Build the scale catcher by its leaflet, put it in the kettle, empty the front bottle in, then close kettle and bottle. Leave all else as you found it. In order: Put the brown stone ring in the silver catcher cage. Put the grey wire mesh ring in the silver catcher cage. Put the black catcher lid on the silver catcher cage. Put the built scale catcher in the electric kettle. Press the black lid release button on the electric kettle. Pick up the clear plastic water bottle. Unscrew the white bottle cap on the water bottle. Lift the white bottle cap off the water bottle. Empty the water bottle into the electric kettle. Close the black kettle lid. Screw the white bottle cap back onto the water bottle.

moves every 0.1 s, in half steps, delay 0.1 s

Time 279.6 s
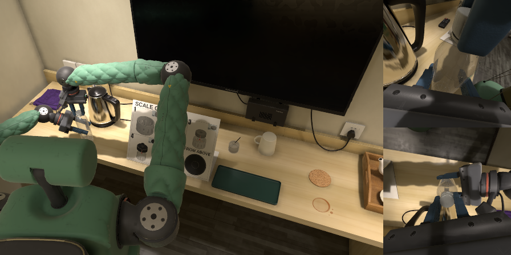C545 R367756526499600500400499507029e487676490 L373781526588547501502500400053e241749430

R503498499498616499500
R503498497499614497500e471472491
R503498497501614498500
R503498497501610498500
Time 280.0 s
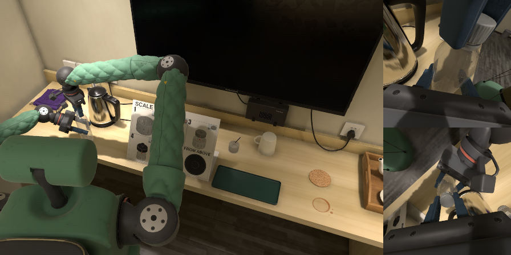C545 R367756526500600501437499578029e484669488 L373781526588547501502499400053e241749430

R503498499498588499500
R503498499498562499510
R503496497500532500500
R503496497
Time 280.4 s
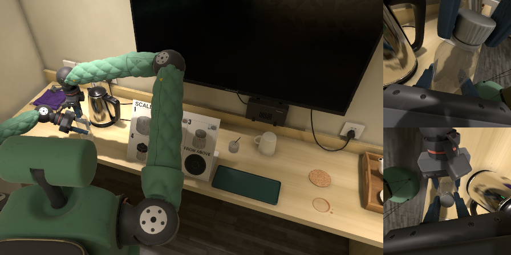C545 R367756526500600500489499599039e482662486 L373781526588547501502499400053e241749430

hold
R501496498498496499500
R501496498500476500500
R503496499500452500500
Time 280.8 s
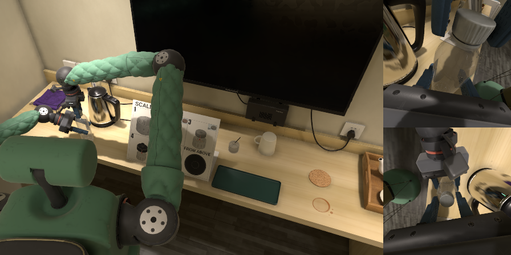C545 R367756526500600500488500599039e481662485 L373781526588547502502500400053e241749430

R503496497500426500500
R503498499500410500500
R501498498500402500500
R503496499500400500500
